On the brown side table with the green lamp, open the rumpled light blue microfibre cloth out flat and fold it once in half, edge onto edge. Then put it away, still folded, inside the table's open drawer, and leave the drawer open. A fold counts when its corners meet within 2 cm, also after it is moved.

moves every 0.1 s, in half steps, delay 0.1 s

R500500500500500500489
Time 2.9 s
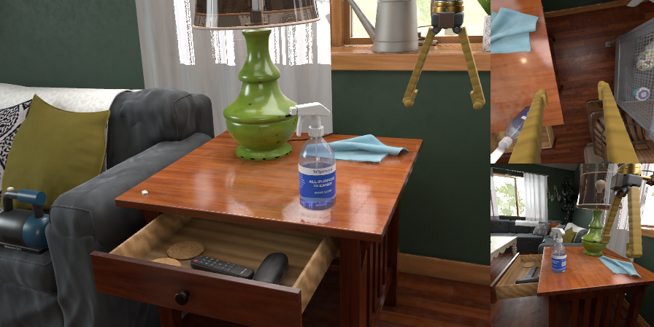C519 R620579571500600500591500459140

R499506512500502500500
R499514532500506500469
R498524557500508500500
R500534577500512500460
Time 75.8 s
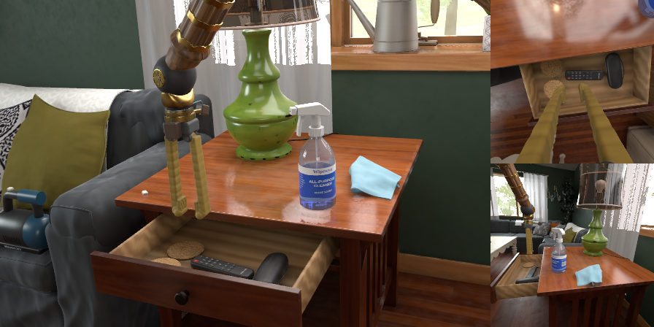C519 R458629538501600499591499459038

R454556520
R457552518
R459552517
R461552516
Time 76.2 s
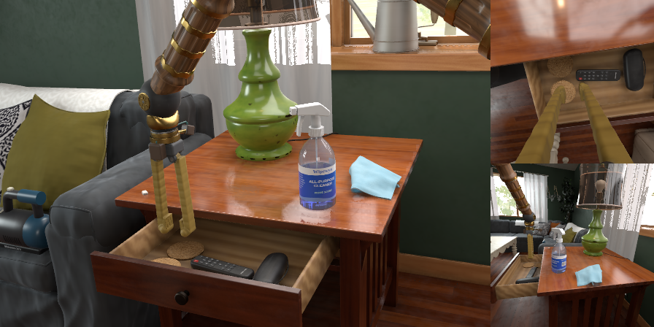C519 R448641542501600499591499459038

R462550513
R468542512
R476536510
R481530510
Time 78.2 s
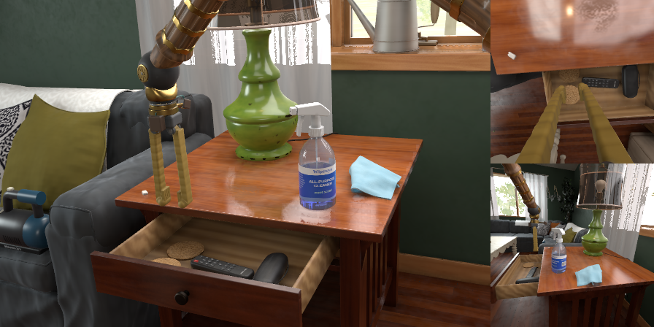C519 R452620554500600500594500467035

R586456552499480498500
R591474556499478498500
R593488557499478498500
R594486559502478499500
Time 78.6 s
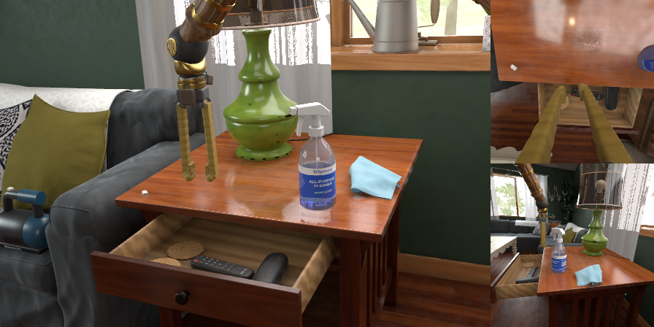C519 R471611566500600500598500481035

R594488559501476497500
R595488556501476497500
R595490556501478497500
R596490558502478499500
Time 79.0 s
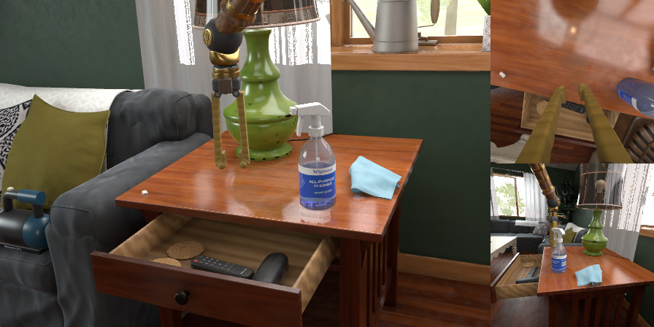C519 R491609578500600500600500499035

R598494557500478500500
R597494555499478498500
R597496555501476497500
R597498555501476497500
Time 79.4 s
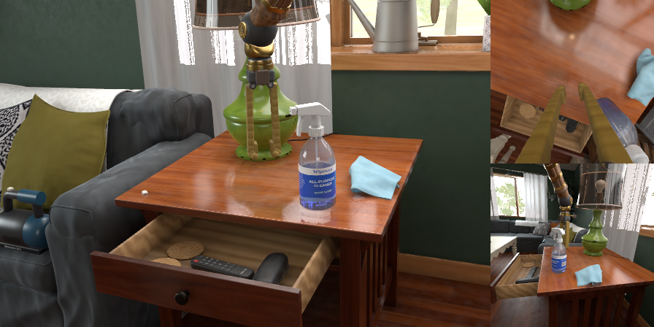C519 R512608590499600499599501515035

R598500553502478499500
R598502553502478499500
R599504552501478497500
R599506552501478497500
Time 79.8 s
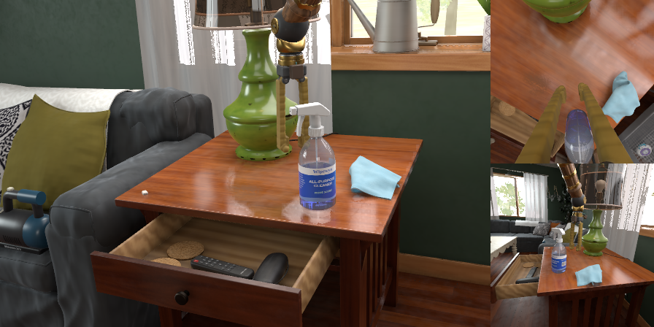C519 R533608602499600499595501532035

R600510549502476499500
R599512547502476499500
R598514546501478497500
R600516545501478497500
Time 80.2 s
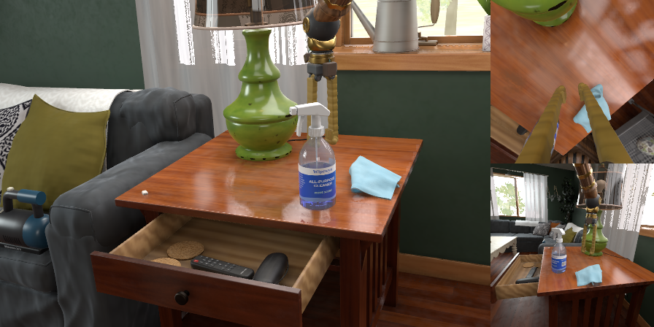C519 R555610612499600500588501548035

R600518545501478497500
R595520543502478499500
R576518533502482499500
R555512523501488497500
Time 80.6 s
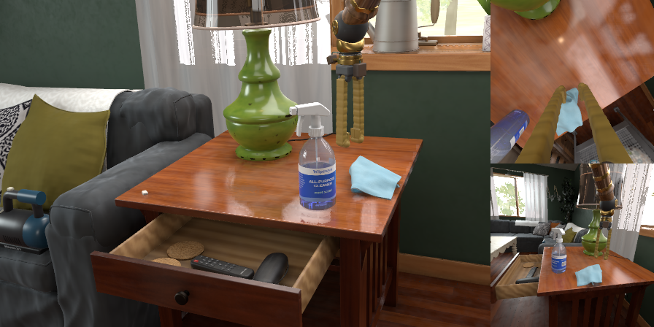C519 R576615622499600499579501562035

R527504513501494497500
hold
hold
R499500498
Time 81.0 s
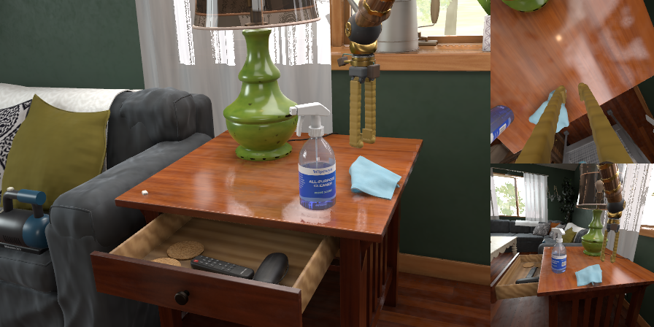C519 R581616624500600500576500565035

R501502497500498500500
R505520493500488500500
R511538487500480500500
R512548485500478500500
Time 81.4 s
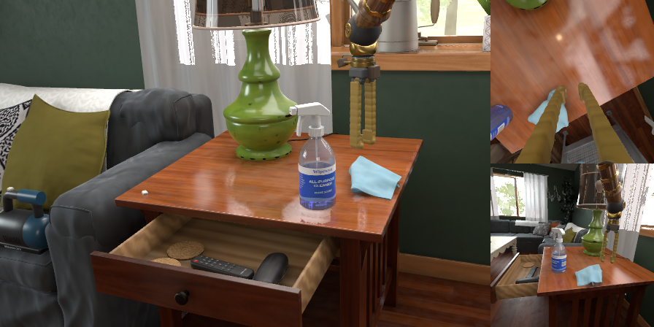C519 R581619623500600500572500569035

R507548483500480500500
R498542483500488500500
R492532484
R492526489
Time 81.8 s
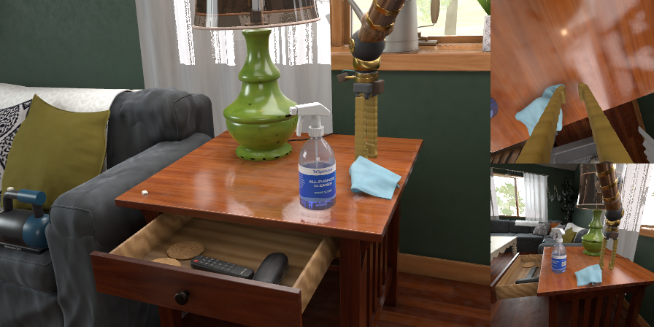C519 R582628619500600500564500577035

R494520497500498500500
R493512517500486500500
R493504538500474500500
R493502551500466500500
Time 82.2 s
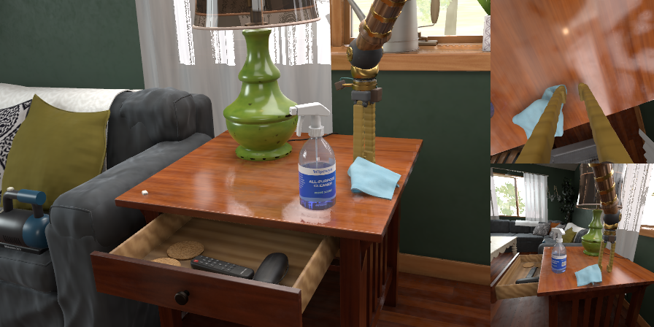C519 R580632621500600499558500581035

R492502558502464499500
R493500560503462501500
R493502560503462501500
R493500560502462499500
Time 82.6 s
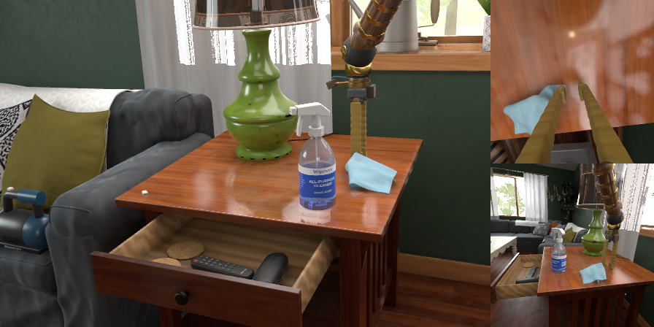C519 R579632633500600499534500594035

R490502559500462500500
R493500560501466502500
R495502559503470501500
R496500561503478501500
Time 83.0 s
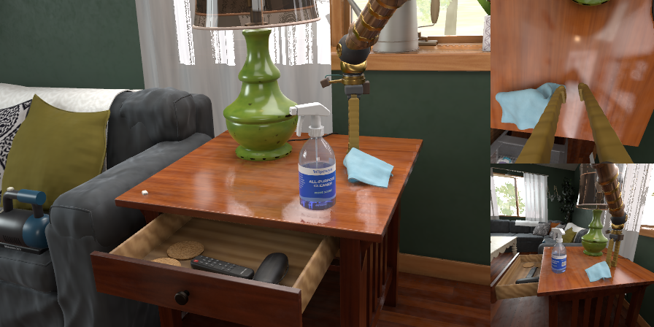C519 R577632646500600499509501600035

R496502561502486499500
R498502560502490499500
R497498558503490501500
R499488550503492501500
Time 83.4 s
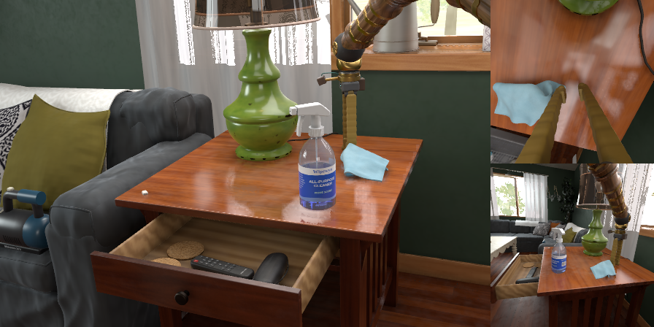C519 R577632658500600499498501600035

R499476537
R504460512502504499500
R511454483502514499500
R520456460503526501500
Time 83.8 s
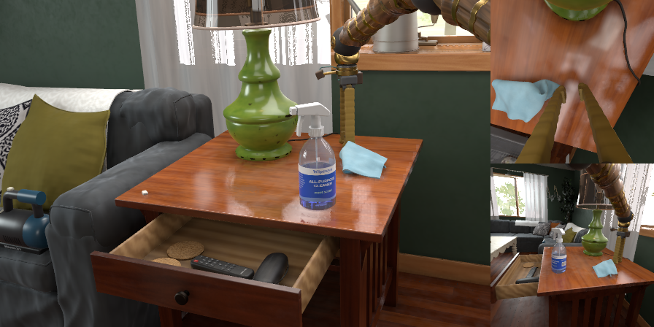C519 R577626663500600500498500600035

R524468447500534500497
R526474441500538500500
R526474441497538499500
R525476449497534499500
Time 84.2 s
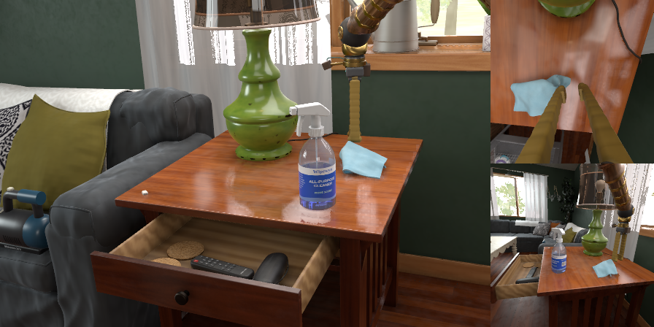C519 R582619652500600501523499597035

R519482458498526501500
R509488475498514501500
hold
hold
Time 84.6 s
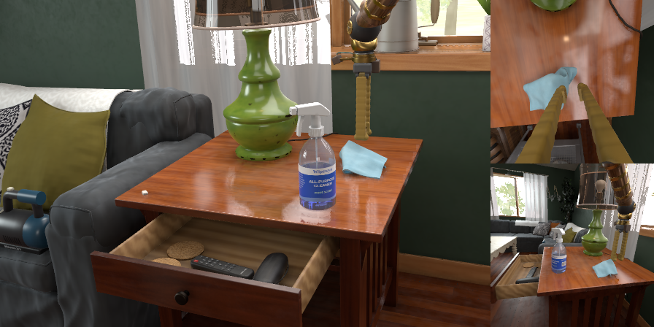C519 R585616645500600501538500592032

R500500500499500498500
R500500500
hold
hold
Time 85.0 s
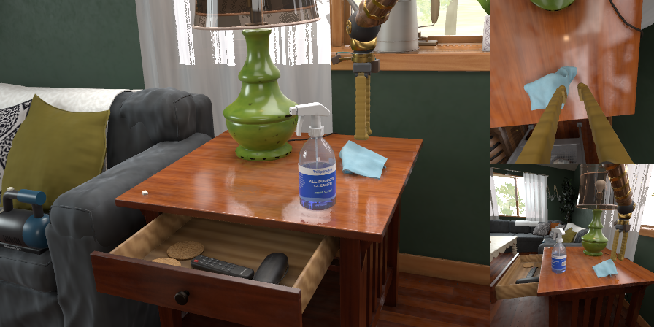C519 R585616645500600500538500592032

hold
R493494479
R484488456500500500504
R474484433
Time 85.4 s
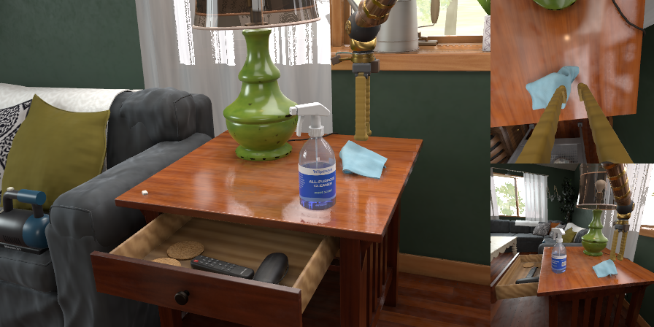C519 R583615640500600500538500592032

R468486413502500499505
R463498404507500496500
R463512404511500494503
R468524413513500495500
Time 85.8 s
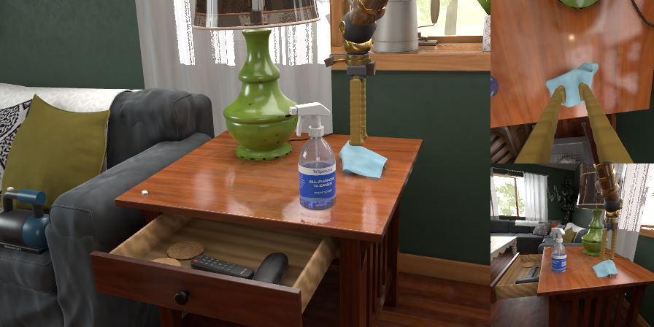C519 R576615621503600506538493592038

R473532426512500496500
R484546452
R491556475499500498500
R498554492
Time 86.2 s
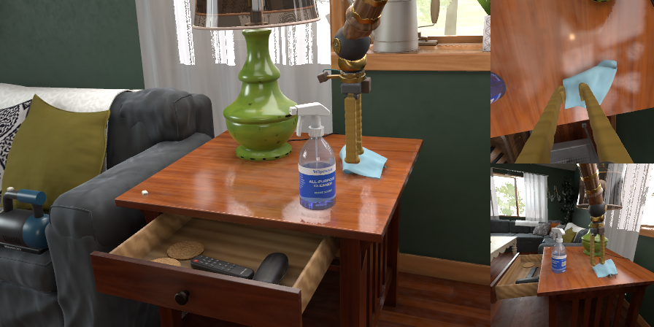C519 R572626610505599512538487592038

R500542500
R501532502
R500522500
R500510500
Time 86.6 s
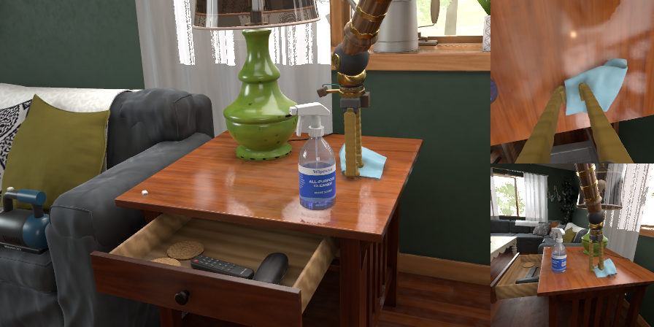C519 R572632610505599511538488592038

R501506497
R501506497498500501490
R500506500498500501490
R500506500498500501490
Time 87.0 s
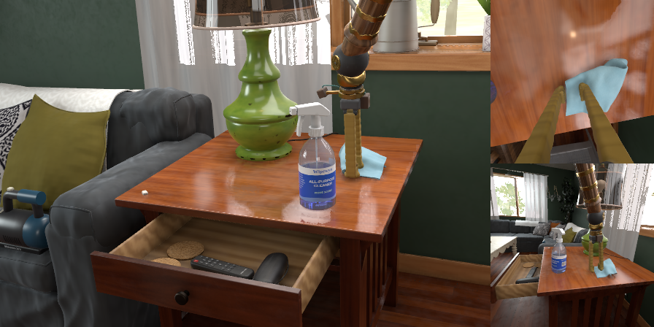C519 R572632610505599512538487592038

hold
hold
R501506497498500501490
R501506497498500501490
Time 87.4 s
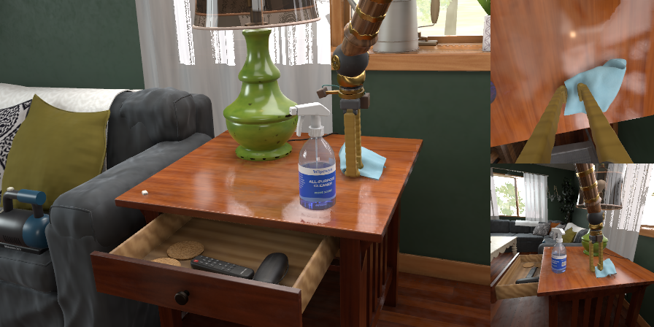C519 R572632610506599512538487592029

R499506498498500501490
R499506498498500501490
R501506497498500501490
R501508497498500501490
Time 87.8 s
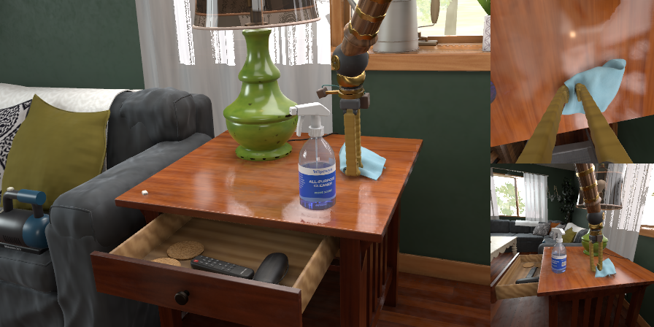C519 R572632610506599512537487592016

R499508498498500501492
R498508496496500502494
hold
R501508497
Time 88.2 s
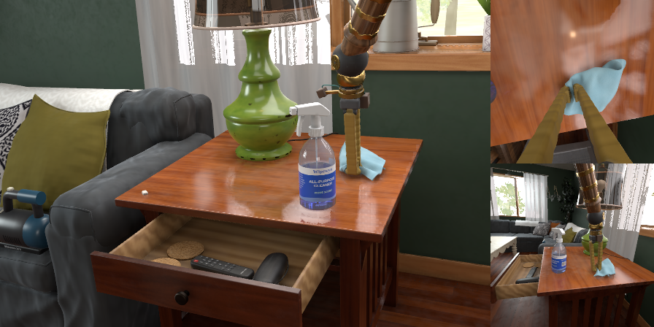C519 R572632610506599512537487592006

hold
hold
R501508497499500503490
hold
hold
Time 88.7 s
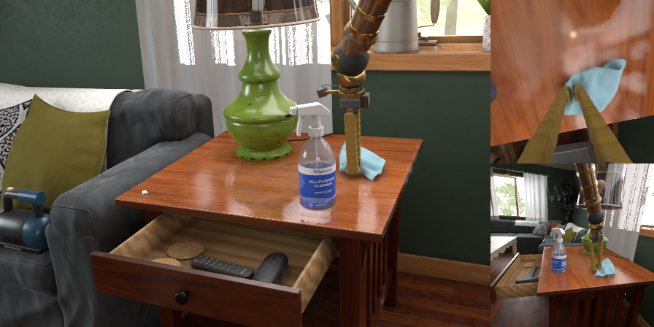C519 R572632610505599512537487592005

hold
hold
R500488500496502500500
R502462504492502502500
R505432509488500506500
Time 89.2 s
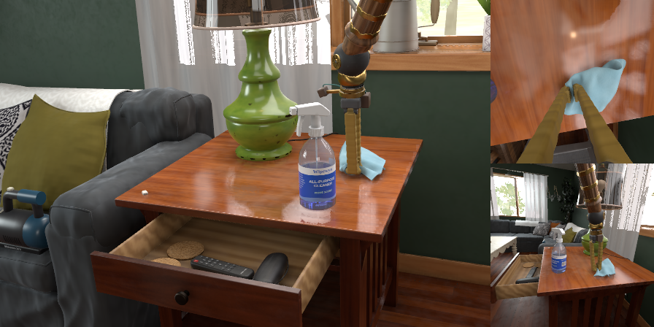C519 R572630610505599510538489592005

R506406511486500507500
R503394510487500505500
R501394506490500503500
R502394504
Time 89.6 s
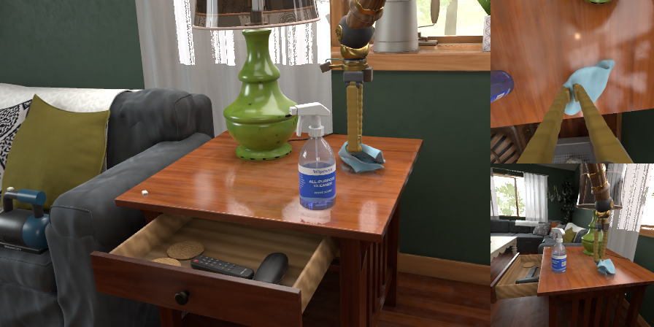C519 R573610612501600502538498592005

R502394504
R501394502
R501396502
R501396502
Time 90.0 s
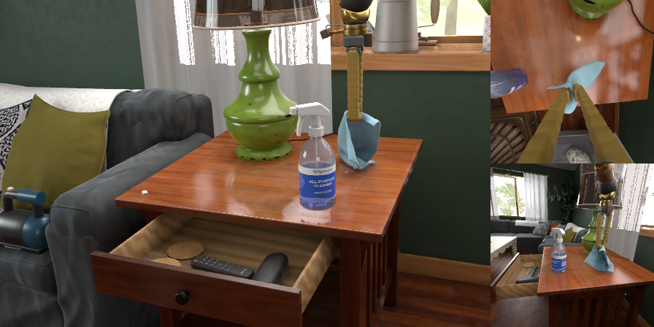C519 R573587613500600501538499592005

R500402500
R500422500
R500450500
R500476500
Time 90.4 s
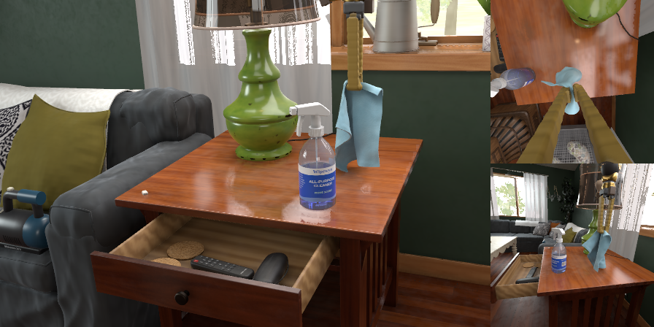C519 R573569613500600501538499592005

hold
R500500500
hold
hold
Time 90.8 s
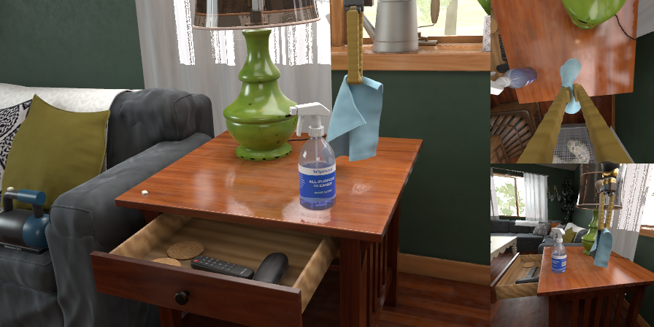C519 R573567613500600500538499592005

hold
hold
hold
hold
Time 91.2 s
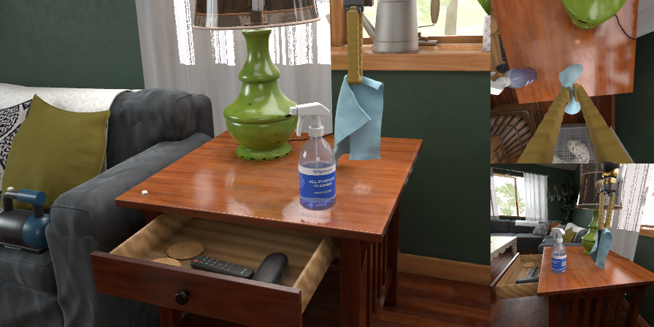C519 R573567613500600500538499592005

hold
hold
hold
hold
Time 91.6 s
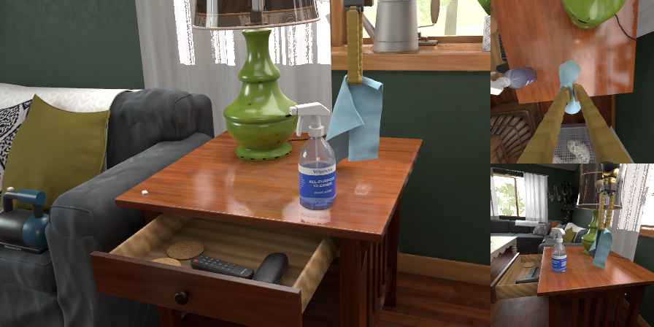C519 R573567613500600500538499592005

hold
hold
hold
hold
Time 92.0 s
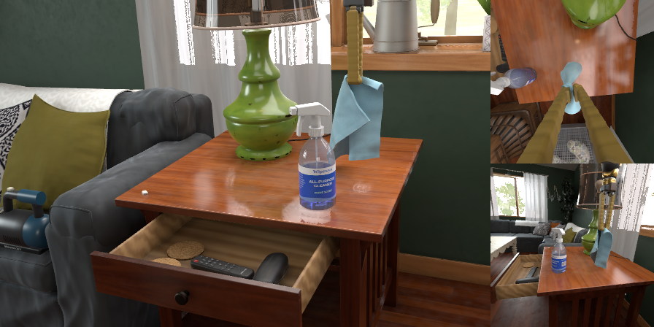C519 R573567613500600500538499592005

hold
hold
hold
hold
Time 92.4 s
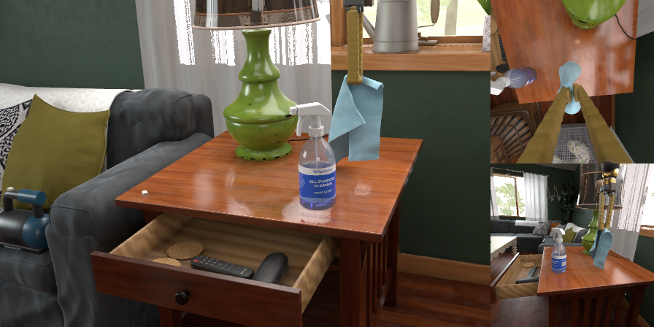C519 R573567613500600500538499592005

hold
hold
hold
hold
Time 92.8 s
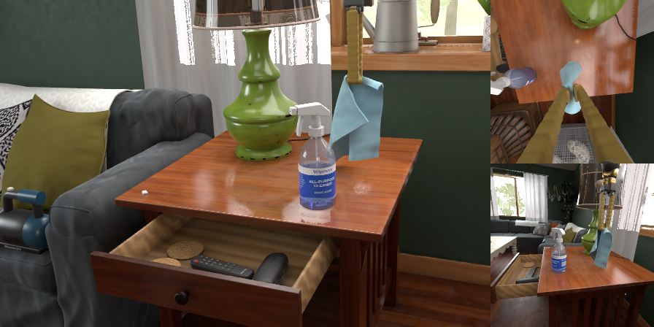C519 R573567613500600500538499592005

hold
hold
hold
hold
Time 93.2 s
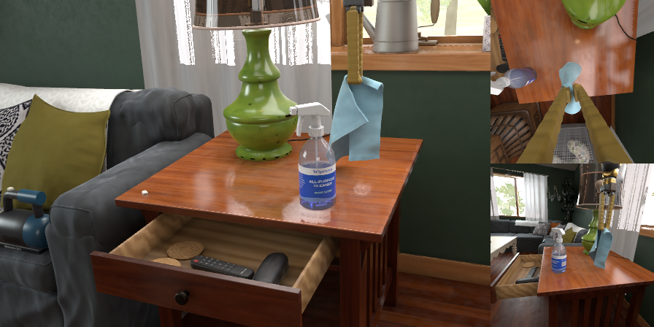C519 R573567613500600500538499592005

hold
hold
hold
hold
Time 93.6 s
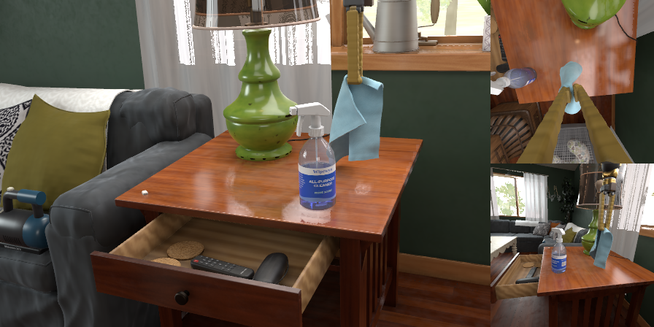C519 R573567613500600500538499592005

hold
hold
hold
hold
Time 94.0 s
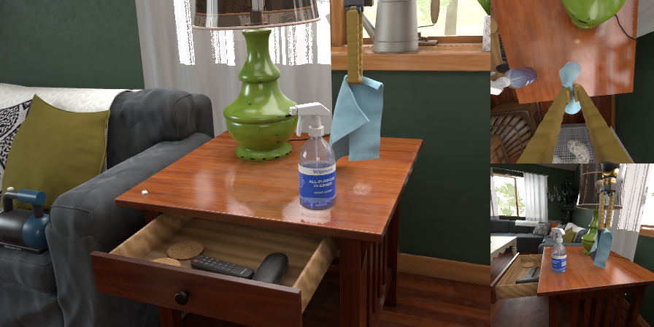C519 R573567613500600500538499592005

hold
hold
hold
hold
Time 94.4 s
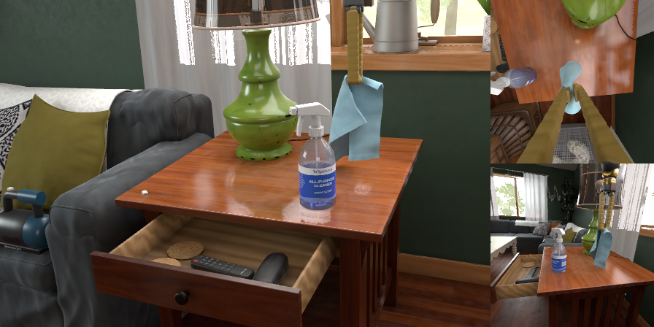C519 R573567613500600500538499592005

hold
hold
hold
hold
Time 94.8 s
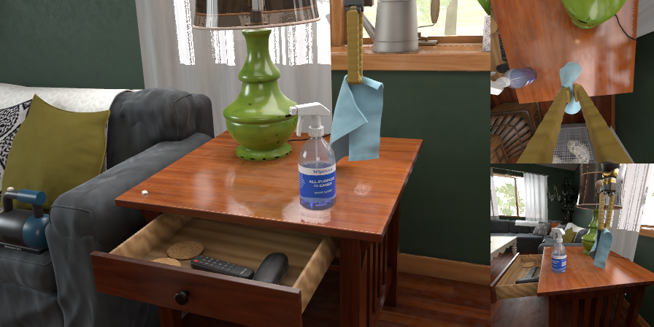C519 R573567613500600500538499592005

hold
hold
hold
hold
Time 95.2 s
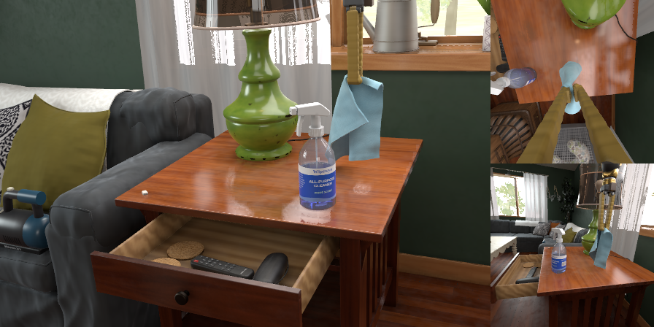C519 R573567613500600500538499592005

hold
hold
hold
hold
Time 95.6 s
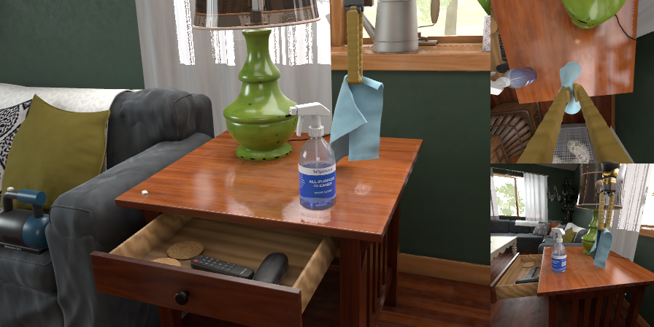C519 R573567613500600500538499592005

R488500499496510502500
R476500497496522505500
R466500495497530506500
R460500496497534506500
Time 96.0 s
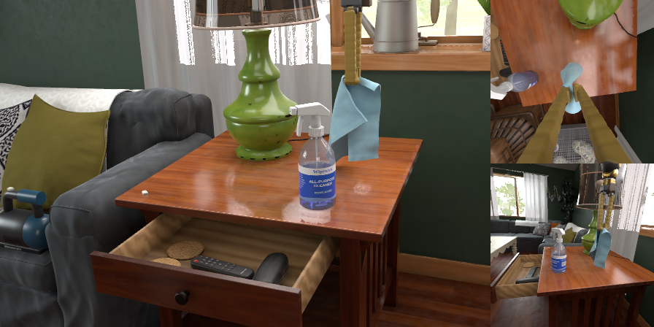C519 R570567612499600499548502588004

R458502497497536506500
R457502495495538507500
R459500495496538509500
R459502495496536509500
